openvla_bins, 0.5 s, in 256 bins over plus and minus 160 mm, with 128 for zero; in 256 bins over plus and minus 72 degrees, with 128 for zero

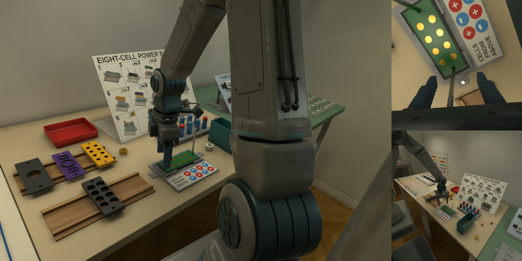R -93 74 722, -11 86 49, 33 50 -80, 65. Camera 1282, 12 -87 -48

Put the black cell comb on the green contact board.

97 140 98 124 158 144 150
